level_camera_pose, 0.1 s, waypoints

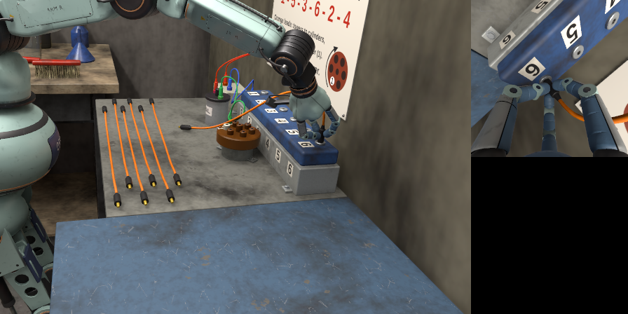R 239 407 1046, 42 82 39, 62 -57 54, 10, tips 0 -8 142, 13 6 145, -15 8 144. Base. Camera 552, 4 42 91, 100 -8 0
R560602512542582539562443554010t500500500i500500500m500500500 B500500500

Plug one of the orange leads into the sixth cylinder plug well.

R560602512541582539563444554015t500495501i502502500m497501500
